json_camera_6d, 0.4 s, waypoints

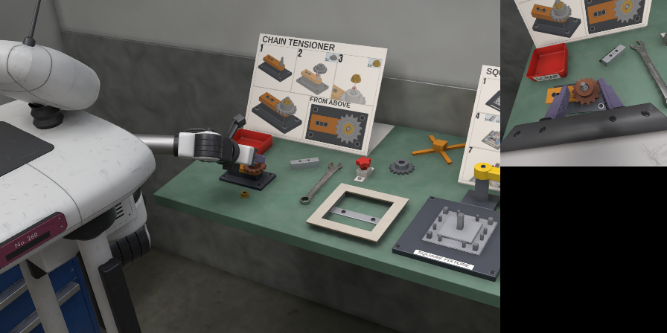R 2 -24 1837, 45 10 88, 87 16 -47, 54. Base. Camera 1000, -12 -85 -51
{"arm": {"position": [0.002, -0.024, 1.837], "rotation": [0.191, -0.981, 0.016, 0.870, 0.162, -0.466], "gripper": 0.054}, "base": [0.000, 0.000, 0.000]}

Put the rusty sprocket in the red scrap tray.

{"arm": {"position": [0.008, -0.014, 1.851], "rotation": [0.191, -0.982, 0.016, 0.870, 0.161, -0.466], "gripper": 0.054}, "base": [0.000, 0.000, 0.000]}
